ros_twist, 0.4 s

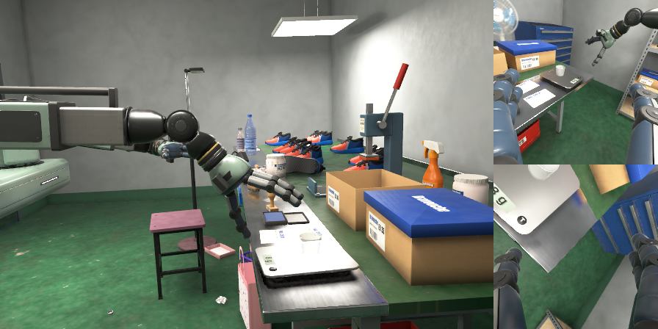R 726 -176 164, 66 -6 -75, 64 -48 59, 126, tips 0 -75 146, 12 74 147, -12 74 147. L 519 289 236, 57 -82 -7, -82 -57 8, 126, tips 0 75 145, 12 -74 147, -12 -74 147. Camera 651 -892 382, 5 99 -16, 100 -5 -4

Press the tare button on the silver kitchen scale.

right_twist: {linear: {x: 0.006, y: 0.009, z: -0.012}, angular: {x: -0.09, y: 0.02, z: 0.05}}
right_gripper: {position: 0.126}
right_thumb: {thumb_x: 0.000, thumb_y: 0.000, thumb_z: 0.000}
right_index: {index_x: 0.000, index_y: 0.000, index_z: 0.000}
right_middle: {middle_x: 0.000, middle_y: 0.000, middle_z: 0.000}
left_twist: {linear: {x: 0.000, y: 0.000, z: 0.000}, angular: {x: 0.00, y: 0.00, z: 0.00}}
left_gripper: {position: 0.126}
left_thumb: {thumb_x: 0.000, thumb_y: 0.000, thumb_z: 0.000}
left_index: {index_x: 0.000, index_y: 0.000, index_z: 0.000}
left_middle: {middle_x: 0.000, middle_y: 0.000, middle_z: 0.000}
